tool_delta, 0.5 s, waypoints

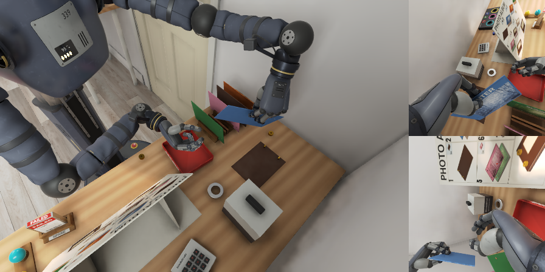R -3 559 388, 95 -32 -2, 18 58 -79, 18, tips 15 31 124, 23 64 126, 6 63 125, -10 40 66, -21 39 60. L 164 475 413, -17 95 28, 7 -27 96, 0, tips 15 -40 124, 24 -51 126, 6 -52 125, -10 -42 56, -22 -41 51. Base. Camera 743, 3 82 57, 100 -3 0

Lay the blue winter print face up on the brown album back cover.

R500500500500500500501t500500500i500500500m500501500r500500499l501500500 L502476503490518463500t502483494i497510496m499508496r500500500l500500500 B500500501
